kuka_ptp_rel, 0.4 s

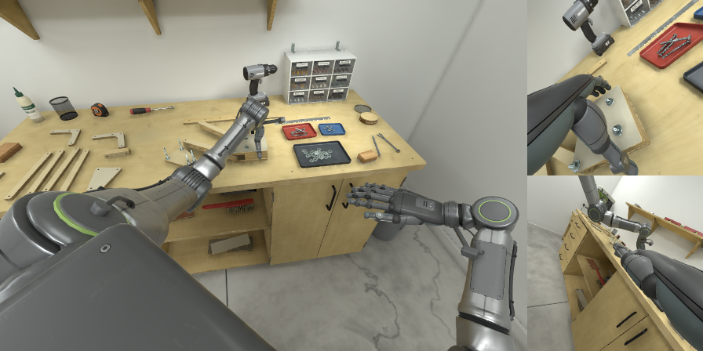R joints 38 1 81 66 -97 -64, 628 9 971, -4 41 -91, -9 91 41, 26, tips 66 123 89, 30 164 123, 5 170 132, -20 166 123, -47 145 104. L joints 35 34 76 7 -84 42, 758 549 944, 0 0 -100, -73 -69 0, 114, tips 18 31 137, 25 -142 137, 5 -142 137, -15 -143 133, -34 -139 109. Torso joints 812. Camera 124 51 1544, 58 42 -70, 59 -81 0

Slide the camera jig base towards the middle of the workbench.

R: GRIP(26.0)
L: PTP_REL {A1 1.50, A2 1.58, A3 2.35, A4 1.44, A5 -3.85, A6 -0.26}
